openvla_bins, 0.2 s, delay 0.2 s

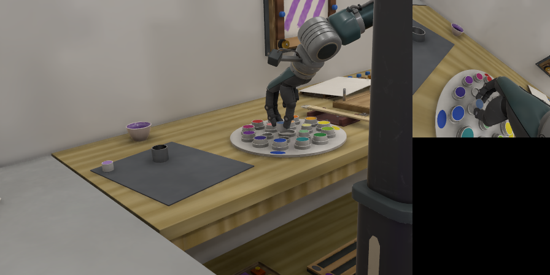R 178 -38 1083, 6 95 31, -50 -24 83, 17, tips 15 31 124, 24 64 125, 6 63 125, -10 43 56, -22 41 51. Base. Camera 372, -7 -95 -31

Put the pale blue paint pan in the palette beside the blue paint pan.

129 129 129 128 128 128 7 128 128 128 128 128 128 128 128 128 128 128 128 128 128 128 128 128 128
